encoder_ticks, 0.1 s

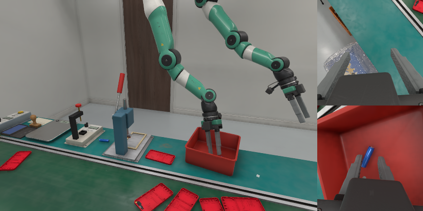R joints -24 10 48 -29 -46 132, 340 -144 800, 38 -22 -90, -92 -4 -38, 30. L joints -7 40 35 0 -40 7, 572 129 957, 57 -7 -82, -2 -100 7, 80. Torso joints 466. Base. Camera 658 -783 1274, -68 64 -36, 69 73 0
1780,2166,2596,1719,1522,3548,30,1968,2498,2451,2046,1593,2128,80,466,0,0,2048

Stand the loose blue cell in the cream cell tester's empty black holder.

1778,2158,2619,1725,1509,3541,30,1968,2497,2451,2046,1593,2128,80,466,0,0,2048
